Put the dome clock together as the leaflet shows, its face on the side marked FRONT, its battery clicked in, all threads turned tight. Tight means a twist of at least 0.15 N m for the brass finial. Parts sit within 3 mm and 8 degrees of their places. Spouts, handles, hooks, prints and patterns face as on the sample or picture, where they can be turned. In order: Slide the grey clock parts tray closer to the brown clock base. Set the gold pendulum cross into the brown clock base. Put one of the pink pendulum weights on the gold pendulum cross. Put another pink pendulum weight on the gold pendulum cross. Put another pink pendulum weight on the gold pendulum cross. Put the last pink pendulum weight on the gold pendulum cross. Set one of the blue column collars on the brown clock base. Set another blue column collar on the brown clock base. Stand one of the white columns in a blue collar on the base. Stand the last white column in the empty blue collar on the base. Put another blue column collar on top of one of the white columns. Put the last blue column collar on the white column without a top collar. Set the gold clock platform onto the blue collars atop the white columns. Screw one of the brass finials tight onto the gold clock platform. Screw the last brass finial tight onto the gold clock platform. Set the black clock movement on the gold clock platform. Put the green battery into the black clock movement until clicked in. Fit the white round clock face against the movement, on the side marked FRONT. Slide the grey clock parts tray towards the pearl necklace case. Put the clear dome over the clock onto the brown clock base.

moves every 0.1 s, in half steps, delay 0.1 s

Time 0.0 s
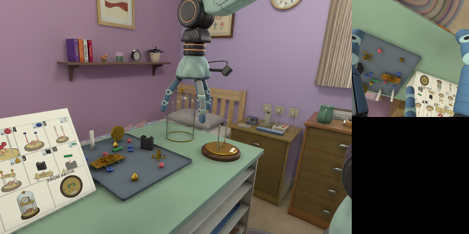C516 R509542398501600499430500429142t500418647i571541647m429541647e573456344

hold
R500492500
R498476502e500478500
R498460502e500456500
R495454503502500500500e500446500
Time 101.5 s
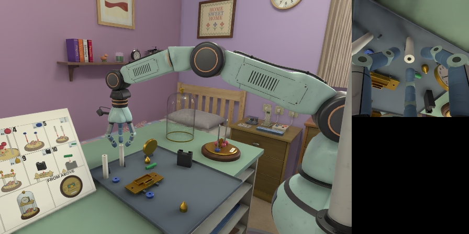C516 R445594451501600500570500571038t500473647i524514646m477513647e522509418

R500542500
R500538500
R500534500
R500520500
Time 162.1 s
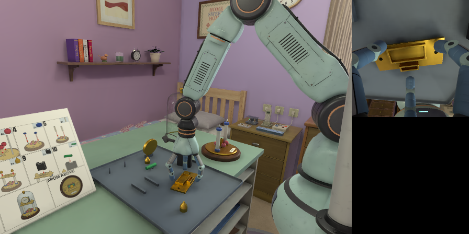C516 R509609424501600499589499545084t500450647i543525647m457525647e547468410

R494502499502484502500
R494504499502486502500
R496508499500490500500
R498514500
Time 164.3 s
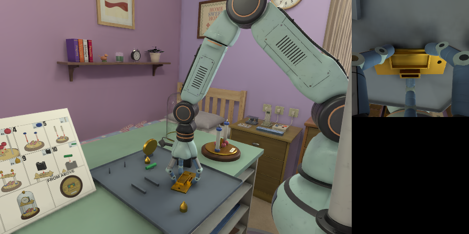C516 R507612424500600500582500557062t500463646i533516646m463522647e544471410

Rt500505499i492503499m515489496
Rt500508498i490496497m516491496
R500492500
R500486500
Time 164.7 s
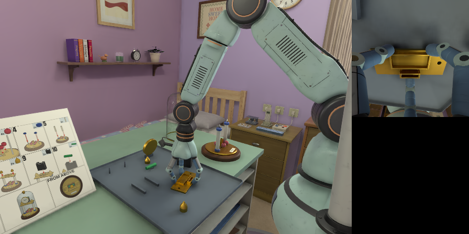C516 R507612424500600500582500557062t500463646i532517646m462522647e544471410

R500482500t500506499i492500499m514491497
R502484498t500504499i498504501m511491497
R500490498t500502499i501506501m508491498
R500496500t500500499i502507502m506492499
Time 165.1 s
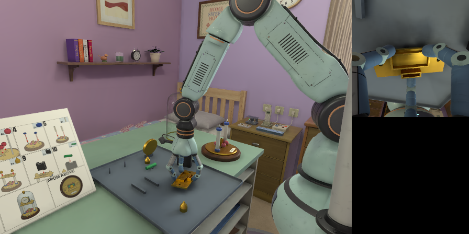C516 R508608424500600500582500557058t500464646i529513645m464523647e547468409

R500496502t500499500i503506501m504493499
Rt500501500i501504501m505493499
R500500500t500506500i494496499m511495498
R500510500t500499501i502500501m500502501
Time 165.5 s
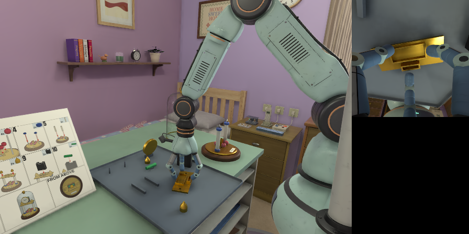C516 R508608424500600500582500557058t500463646i531519646m466517646e547468409

R500514500t500492501i508503501m494506501
R500510500t500486501i513507501m486509502
R500510500m484511502
Rm483512502
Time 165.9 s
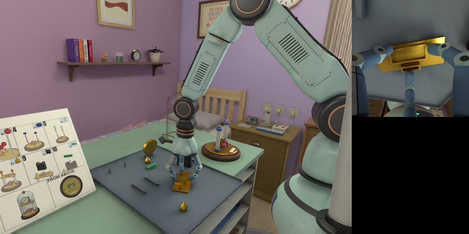C516 R507609424500600500582500557063t500458647i536521647m470516644e546469409

hold
Rm499501500
Rm503498500
Rm504497500
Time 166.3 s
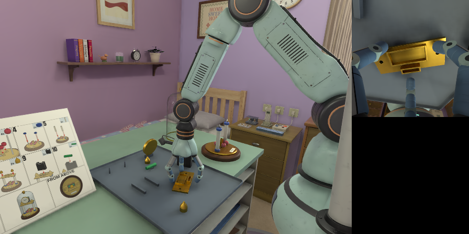C516 R508610424500600500582500557082t500452647i541524647m455527647e546469410

hold
hold
R500484500
R500466500500496500500t500494500i505503500m496502500
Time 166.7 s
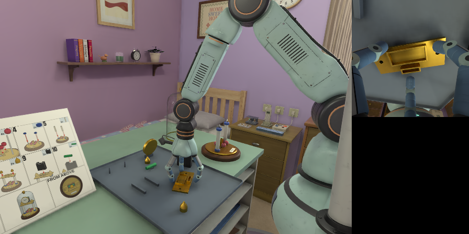C516 R508610424500600500582500557080t500452647i541524647m458525647e546469410

R500446498500486500500
R502432498500474500500m496502500
R500418500500466500500
R500414500498464498500
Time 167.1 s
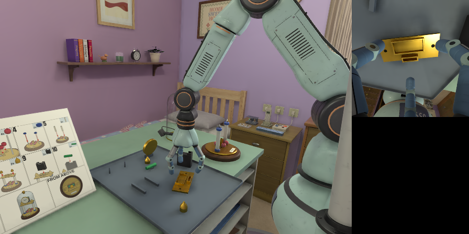C516 R508599424500600500576500565089t500447647i545526647m455526647e553463406

R500412500498464498500
R502414500500464498500
R500414500500464500500
R500412500500464500500
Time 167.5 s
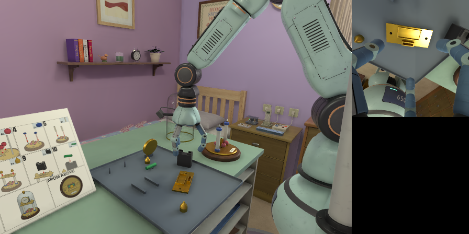C516 R508577424500600500552500586091t500447647i546526647m454527647e568453400

R502412500498464498500
R500412500498464498500
R500412500500464498500
R500414498500464498500
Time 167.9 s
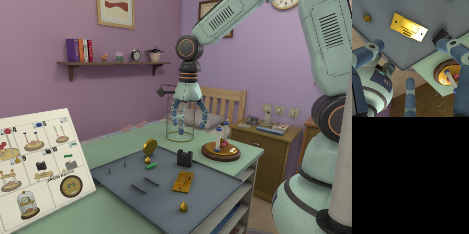C516 R508560424501600499530500595091t500447647i546526647m454527647e576449397

R500412498498462500500
R500414500498464500500
R502414500498464498500
R502412500498462498500
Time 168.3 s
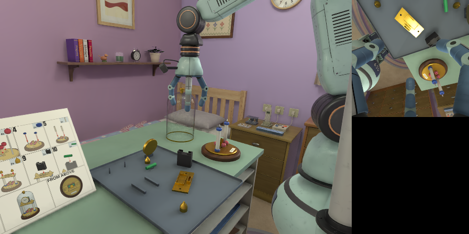C516 R508540424501600499502501600091t500446647i546526647m454527647e583447393

R500414500500464500500
R500414498500464500500
R502412498498464498500
R502412500498464498500
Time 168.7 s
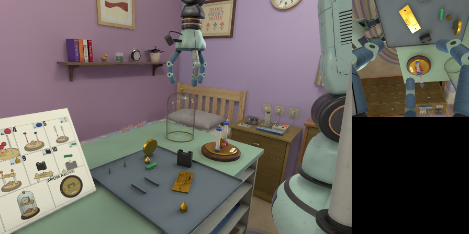C516 R508521423501600499474501596091t500446647i546526647m454527647e588446392

R502416500500464500500
R502422498500466500500
R505442497498472498500
R507466497498478498500
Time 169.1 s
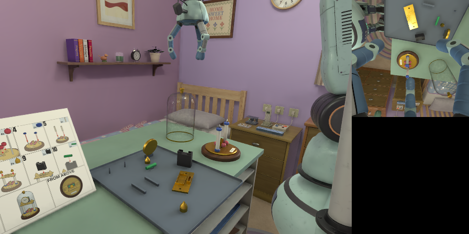C516 R509502423502600499449502586091t500446647i546526647m454527647e589445391

R511506496498478500500
R516542493500476500500
R516568493500472500500
R509580494498466500500
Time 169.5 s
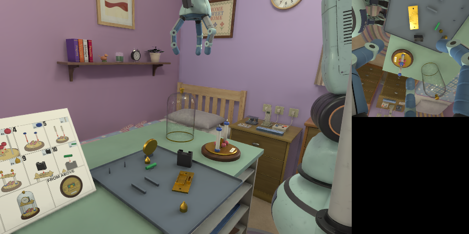C516 R511502422503600499434503575091t500446647i546526647m454527647e590445390

R504586499498464500500
R502590500500464500500
R500588500500464500500
R500588498498464500500
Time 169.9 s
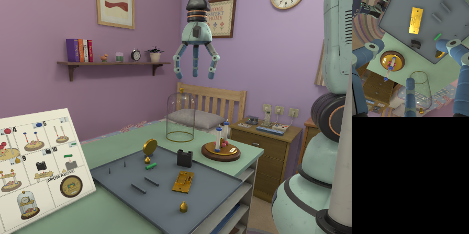C516 R513521421503600498416504555091t500446647i546526647m454527647e591445390

R500586498498464502500
R500586500500464502500
R500586500500464500500
R500588500498464500500
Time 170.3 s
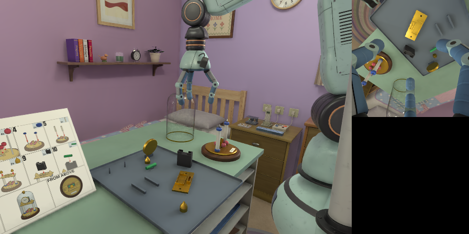C516 R513540421504600498405504530091t500446647i546526647m454527647e587446392

R500588500498464500500
R500586500500464502500
R500588500500462502500
R500588500498464500500
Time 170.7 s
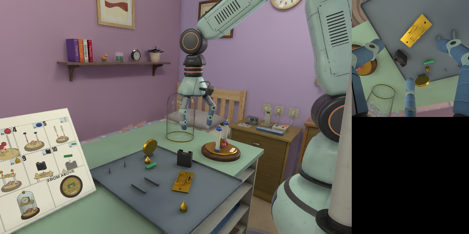C516 R513560421504600498400504502091t500446647i546526647m454527647e578448396

R498586500498464500500
R498586500500464502500
R500588500500464502500
R500588500498464500500
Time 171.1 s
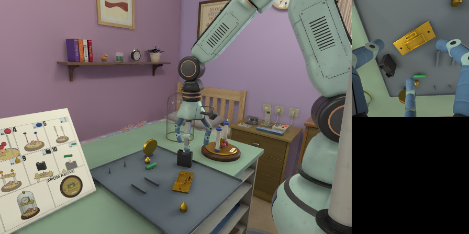C516 R513582421505600498404504471091t500446647i546526647m454527647e563455402

R500582500498466500500
R500572500500468502500
R500556500500476502500
R500538500500484500500
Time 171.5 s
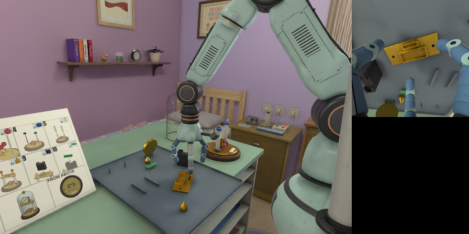C516 R513597421505600497414503450091t500446647i546526647m454527647e555461406

R500518500
R500506500
R500500500500500502500
hold
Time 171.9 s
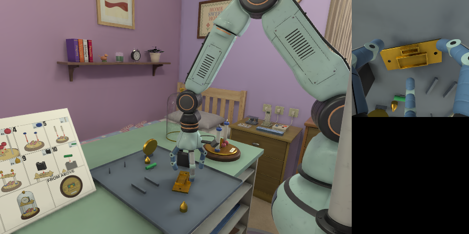C516 R513603421505600498418503443091t500446647i546526647m454527647e551464407

hold
R500502500500496498500
R500504500500492498500
R498508500498486500500
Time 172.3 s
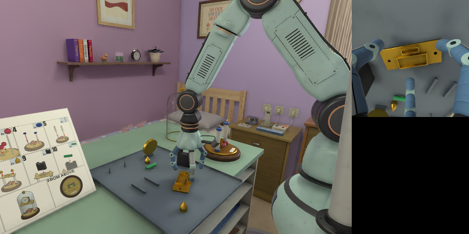C516 R513603421505600498418503442091t500446647i546526647m454527647e551464407

R498514500498482500500
R500520500500480498500
R500524500500482498500
R500526500500488500500
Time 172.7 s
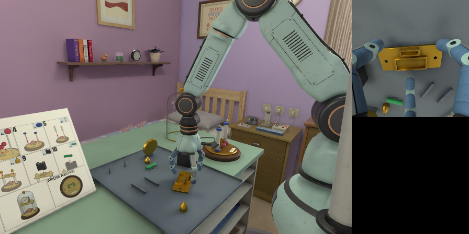C516 R513606421506600498426503433091t500446647i546526647m454527647e549466408

R500524500
R500514500
R500504500
hold
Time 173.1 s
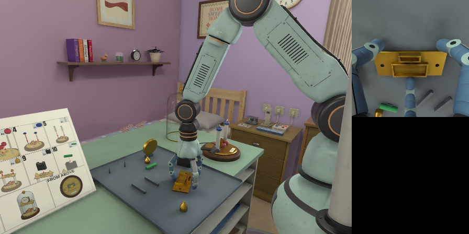C516 R513610421507600498430503429091t500446647i546526647m454527647e546469409

Rt500506500i495497500m505497500
Rt500512500i490494500m511494500
Rt500512500i490494500
Rt500512500i490494500m499500500
Rt500512500i489494500m496502500
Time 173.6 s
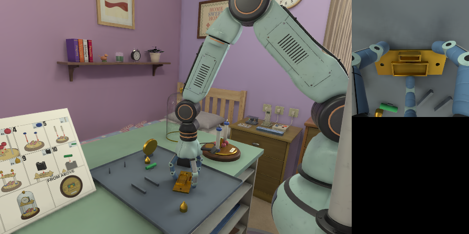C516 R513610421507600498430503429073t500456647i539522647m461523647e546469409

Rt500512500i489494500
Rt500513500i489494500
Rt500502499i497498499m505497500
Rt500504498i494497497m511494499
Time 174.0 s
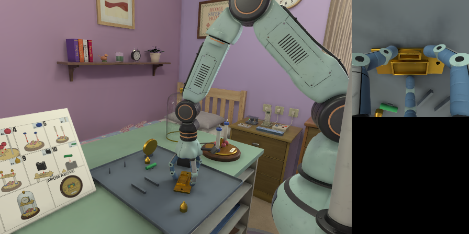C516 R513610421507600498430503429056t500472647i526515647m457525647e546469409

Rt500507496i491494495m516491497
Rt500509497i488493495m516491497
Rt500511497i488493496
hold
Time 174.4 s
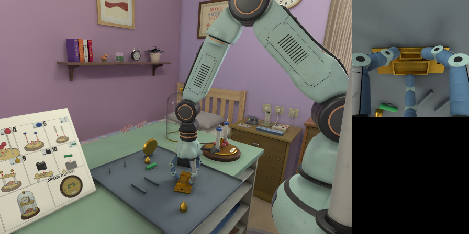C516 R513610421507600498430503429048t500472645i523514645m465520646e546469409

Rt500505499i497496499m504498499
Rt500499500i498497499
Rt500499500m502499500
R502504498t500494501i503500500m499501500
R502502498t500484502i513505501m494503501
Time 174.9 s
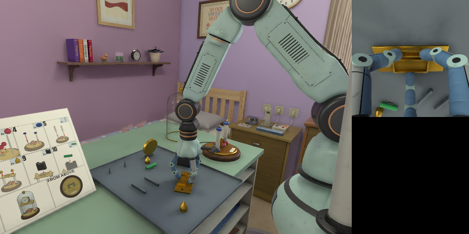C516 R513610421506600498430503429040t500476644i521514645m469518645e546469409

R502494500t500478502i519509502m491506501
R502486500t500482501i517509501m491506501
R499484504500494500500m494504501
R501486506502488500500i505503500
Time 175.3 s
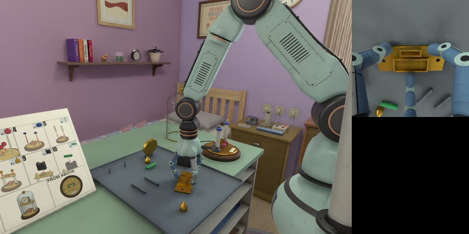C516 R513608421506600498430503429070t500457646i536521646m462522646e547468408

R500490510504480501500
R501494515505472503500
R501498516507470504500
R501500515506472501500
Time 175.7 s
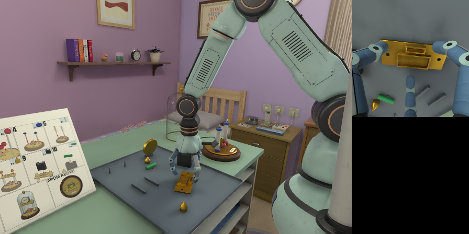C516 R513606424505600502443504418078t500453646i541524646m459524647e549466408

R500500512506478501500
R500500508504486501500
hold
R500500502500498500500
